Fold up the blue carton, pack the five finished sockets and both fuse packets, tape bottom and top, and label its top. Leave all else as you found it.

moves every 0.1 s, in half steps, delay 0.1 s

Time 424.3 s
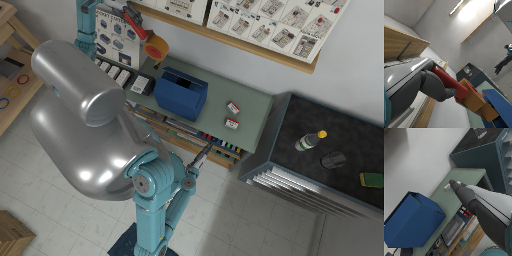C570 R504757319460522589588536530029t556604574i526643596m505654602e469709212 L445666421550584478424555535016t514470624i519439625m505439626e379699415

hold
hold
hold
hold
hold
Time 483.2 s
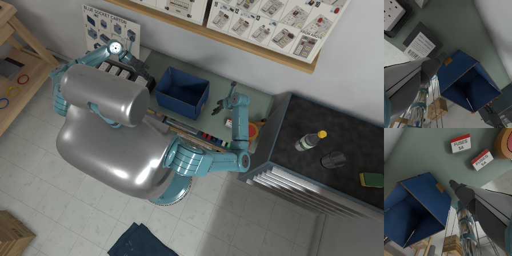C570 R523758374409530528529595494030t556604574i527644597m504654602e553728289 L444746419590522462518403485029t555396574i527356597m504347603e348711387

R528494378523448467500m500500499 L478480493
R531494388523448467500m500499501 L493492499503500496500
R532494399525448466500 L498500501
R532496408525448466500
R531496422523450467500
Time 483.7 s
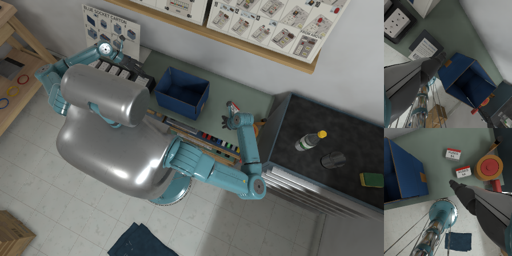C570 R530758342416554497551580531030t556604574i527644597m504653602e561712262 L439741417591521463513404475029t555396574i527356597m504347602e340706383

R531494438523450467500e501434443
R533494451523450467500e472492440
R540496456523452467500e457520441
R547498466524450464500e459518449
R552498479524448464500
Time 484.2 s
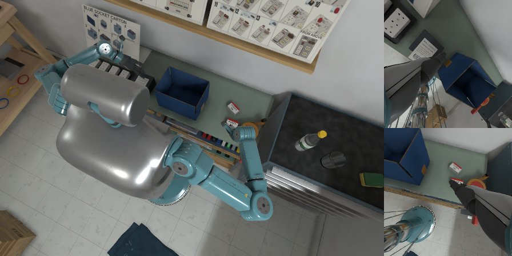C570 R540757326442579480548553570029t556604574i527644597m505653602e559701245 L439741417591521463513404476029t555396574i527356597m504347602e340706383

R550496491524448464500
R544496501524448464500
R536498512524450464500
R528498526525452466500
R519500531521458471500
